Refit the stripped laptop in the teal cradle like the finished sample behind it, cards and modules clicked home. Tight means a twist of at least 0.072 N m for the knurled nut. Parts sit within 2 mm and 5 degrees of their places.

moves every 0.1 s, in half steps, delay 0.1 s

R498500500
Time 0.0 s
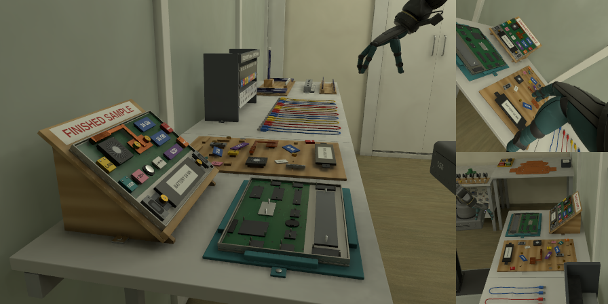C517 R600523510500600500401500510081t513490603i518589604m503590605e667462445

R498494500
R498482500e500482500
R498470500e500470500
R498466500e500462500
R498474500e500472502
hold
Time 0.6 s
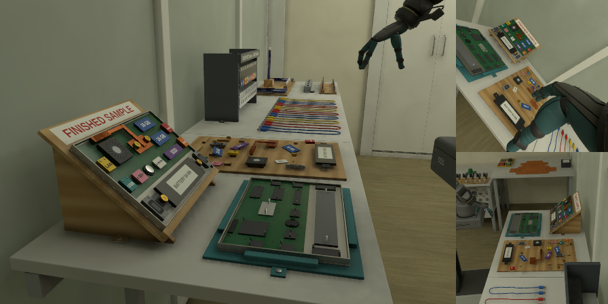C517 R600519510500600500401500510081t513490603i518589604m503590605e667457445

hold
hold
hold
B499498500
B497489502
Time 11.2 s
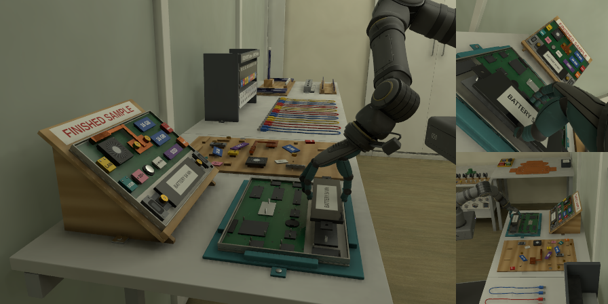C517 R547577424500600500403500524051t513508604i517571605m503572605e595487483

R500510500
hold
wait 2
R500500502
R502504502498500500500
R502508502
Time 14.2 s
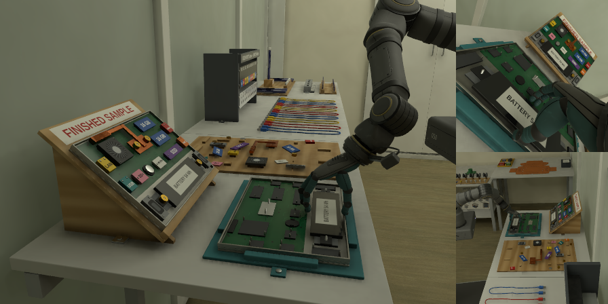C517 R547582424500600498403500523061t512503604i518577605m503577605e593490483

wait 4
R500492500
R500482500
R500466502
R500452502
R500448502
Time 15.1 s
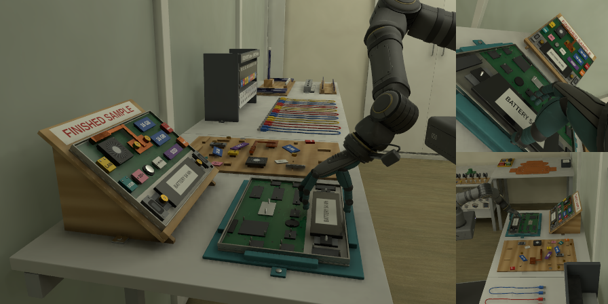C517 R547579424500600498403500523065t512501604i518578605m503578605e594488483

R500452500
R500466500
hold
hold
hold
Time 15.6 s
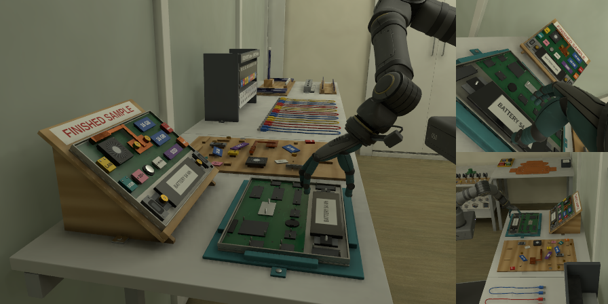C517 R547572424500600498403500523065t513501604i518578605m503578605e596484484

hold
R497498510
R492498523
R483496546
R474496571
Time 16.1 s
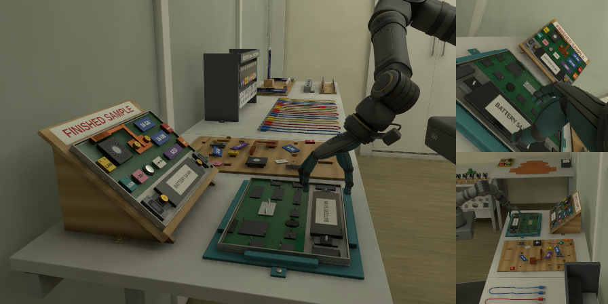C517 R546572426500600498403500523065t513501604i518578605m503578605e597484486

R463494603
R454492628500498500500
R448492649
R443490663502498500500
R440490670502498500500
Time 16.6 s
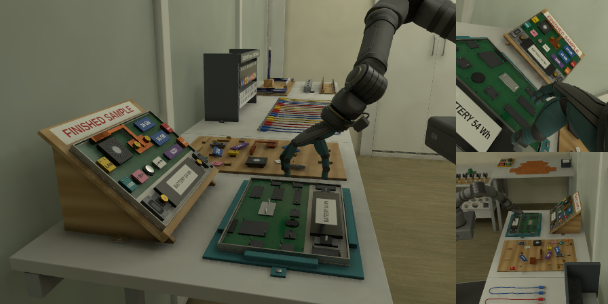C517 R538571449500600498403500523065t513501604i518578605m503578605e605481498

R440490672502498500500
R438490672
R438490672
R440490668502498502500
R443490661
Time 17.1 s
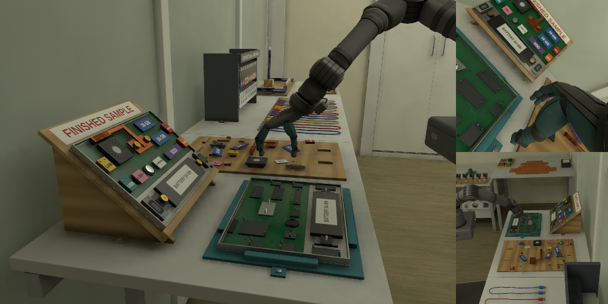C517 R526569482501600499402501522065t513501604i518578605m503578605e613482508

R451490642
R459492619
R469494588
R478496561
R488498536
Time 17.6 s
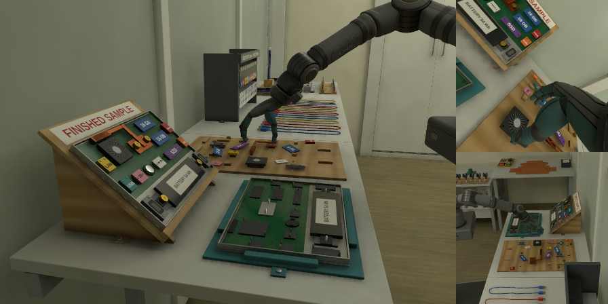C517 R519568504500600500402500521065t513501604i518578605m503578605e615487513

hold
R499500506500498500500
hold
hold
hold
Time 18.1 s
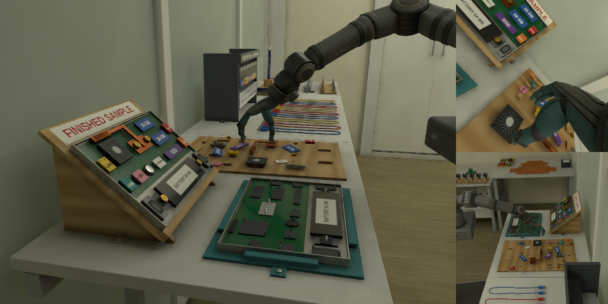C517 R518568506500600500402500520065t513501604i518578605m503578605e615489514

hold
R498506498
R498514498
R498530498
R500544500
R500554500e483522496
R500558500
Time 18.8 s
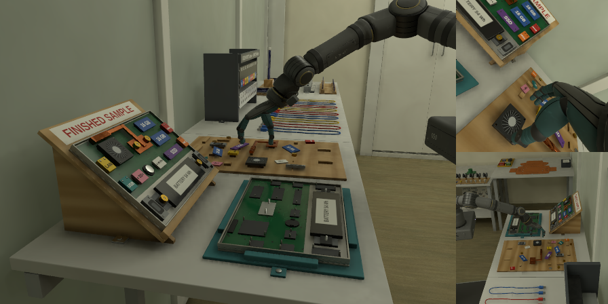C517 R518572506500600500402500520065t513501604i518578605m503578605e614491513

R500556500
R500550500
R500540500
R500530498
R500518500
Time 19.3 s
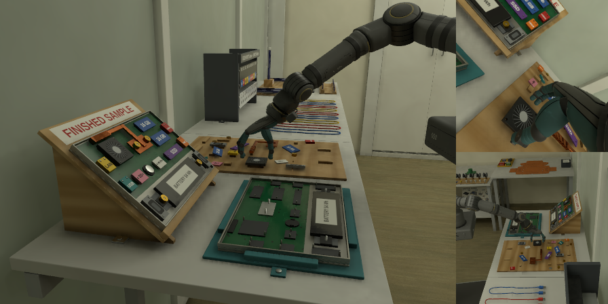C517 R518582506500600500402500520065t513501604i518578605m503578605e611496513

hold
hold
hold
hold
Rt500505500i500494500m500495500
hold
